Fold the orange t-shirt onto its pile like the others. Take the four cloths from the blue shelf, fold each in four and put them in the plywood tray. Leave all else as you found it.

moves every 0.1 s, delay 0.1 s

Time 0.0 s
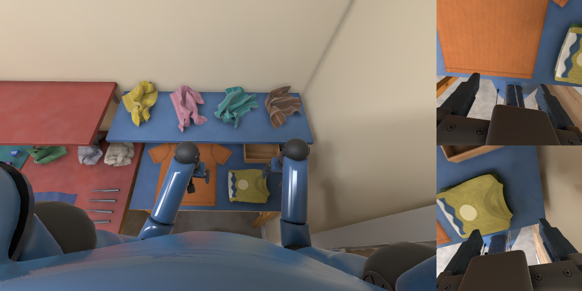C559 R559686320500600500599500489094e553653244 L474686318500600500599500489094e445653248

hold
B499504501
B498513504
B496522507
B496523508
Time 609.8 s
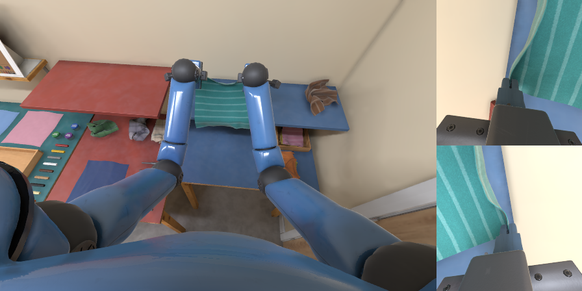C559 R530630408507567574505426567002e540629297 L479630413511567574491575434002e458633305

R502500520499500500500 L503499520499500500500
R501500519 L502499518499500500500
R501499512 L501500511
hold
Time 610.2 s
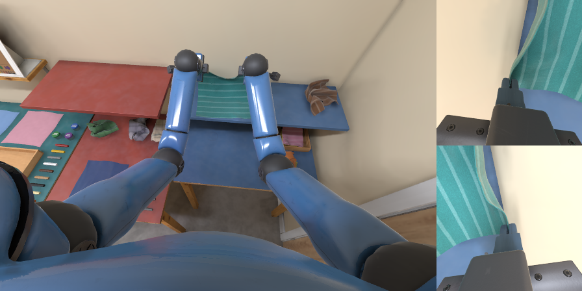C559 R531630417507568573506427568002e540624303 L480631422511568573491573433002e459628310

hold
hold
R500499498499500500500
hold
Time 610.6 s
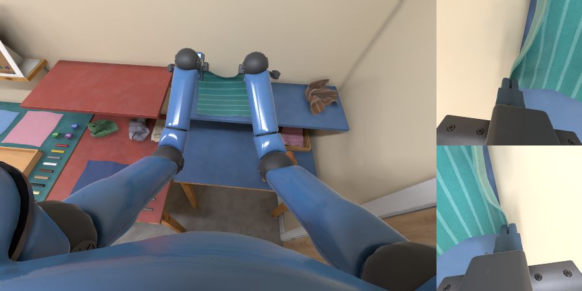C559 R531630417507568573506427568002e540624303 L481631422511568573491574433002e459628310

hold
R501504494501499500500 L499503493
R502507487502499500500 L499506485501499501500
R502508484502499500500 L499507480502498501500
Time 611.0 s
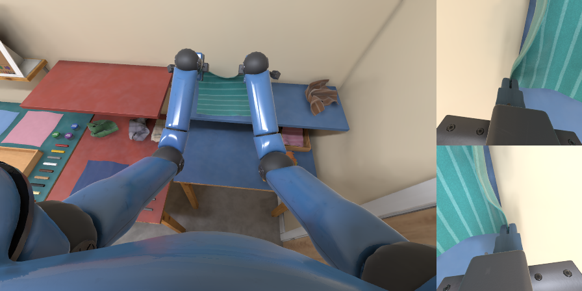C559 R531632415506568573505427568002e541627299 L480632420510568573491574433002e459631307

R502507483502499500500 L500507479502498500500
R501508483502499500500 L500508480502498500500
R501509483502499500500 L500508481502498500500
R501509483502499500500 L499509481502499500500
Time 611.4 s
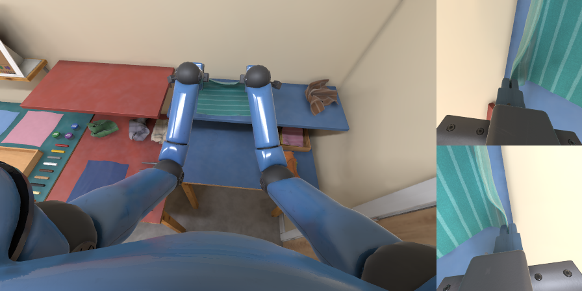C559 R531635409505566575504425566002e542632295 L480635413508565575493576435002e459636301

R500509483503499500500 L499510480503499500500
R499510481503499500500 L500510479503499500500
R500510480503499500500 L500510478503499500500
R500509481503499500500 L500509479503499499500
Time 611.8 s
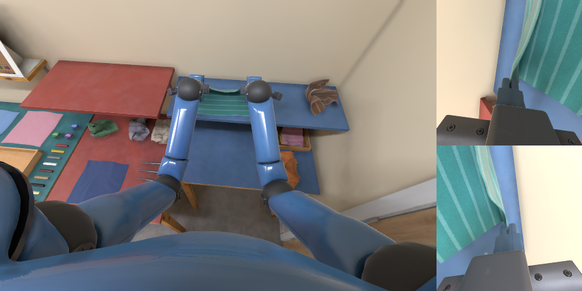C559 R532640399504562578503422562002e544640282 L480639402507562578494579439002e457644288

R500509482503499500500 L500509481503499499500
R500508485503499500500 L500508484502499500500
R500508487 L500508485502499500500
R500508488502500500500 L500508486502500500500
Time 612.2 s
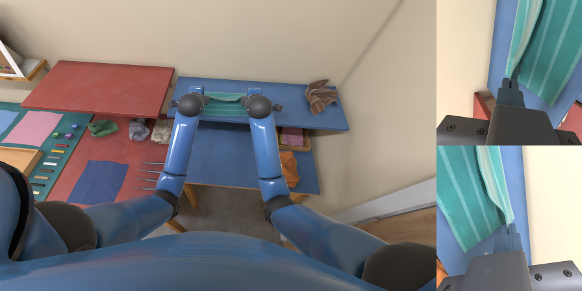C559 R532643392502558581502419558002e545645274 L480643394506559581496581442002e455648279

R500507488502500500500 L499507487502500500500
R500506488502500499500 L500506488502500500500
R500505489502500499500 L500505489503500500500
R500503494502500500500 L500504493
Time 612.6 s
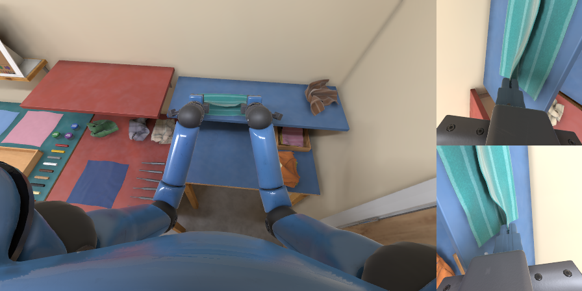C559 R532646387503556583502417556002e546647268 L480646389506556583496583444002e454650273

hold
hold
hold
hold
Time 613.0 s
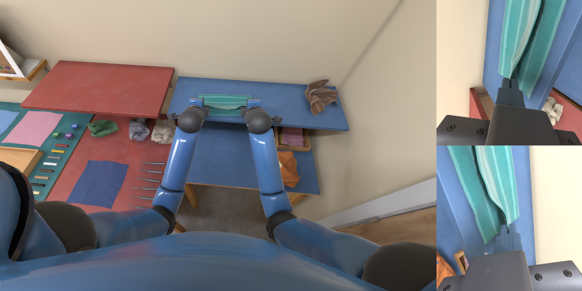C559 R532647386503555584502416555002e546648266 L480647387506555583496584445002e453650271

hold
hold
R501502495 L501501495
R502504492501500500500 L502504491501500500500
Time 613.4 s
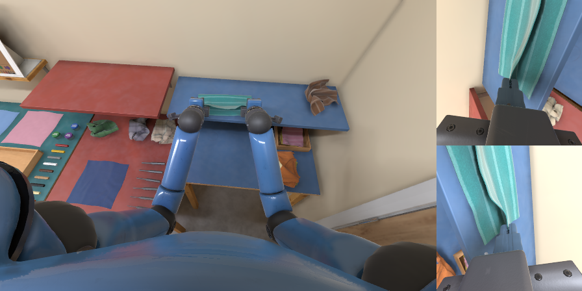C559 R532647386503555584502416555002e546648266 L480647387506555583496584445002e453650271

R502504492502500500500 L502505491
R501504493502500500500 L502504492502500499500
R501505494502500500500 L501504493
R501505495502500500500 L501505494502500500500
